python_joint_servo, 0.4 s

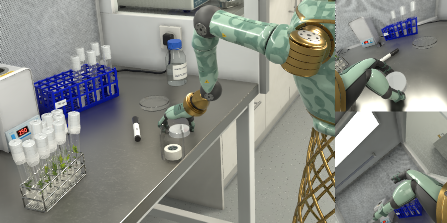R joints 124 94 61 130 -46 7 35, 416 -182 378, 37 93 2, 89 -37 27, 81, tips 13 -10 103, 18 89 104, 3 90 105. L joints 106 -6 19 100 22 42 11, 460 41 16, 18 -38 -91, -93 -37 -3, 55, tips 13 -3 105, 18 -71 106, 4 -71 105. Torso joints 686. Camera -230 1255 713, 46 -78 -42, -87 -48 -7
right.servo_j([2.163, 1.633, 1.069, 2.267, -0.801, 0.126, 0.608])
right.gripper.move(0.081)
right.move_thumb(0.013, -0.010, 0.103)
right.move_index(0.018, 0.089, 0.104)
right.move_middle(0.003, 0.090, 0.105)
left.servo_j([1.853, -0.113, 0.332, 1.738, 0.389, 0.738, 0.197])
left.gripper.move(0.055)
left.move_thumb(0.013, -0.003, 0.105)
left.move_index(0.018, -0.071, 0.106)
left.move_middle(0.004, -0.071, 0.105)
torso.move(0.686)

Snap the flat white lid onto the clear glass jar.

right.servo_j([2.162, 1.635, 1.069, 2.268, -0.800, 0.125, 0.606])
left.servo_j([1.959, -0.087, 0.341, 1.840, 0.411, 0.734, 0.198])
left.gripper.move(0.038)
left.move_thumb(0.014, -0.028, 0.102)
left.move_index(0.018, -0.056, 0.103)
left.move_middle(0.003, -0.063, 0.103)
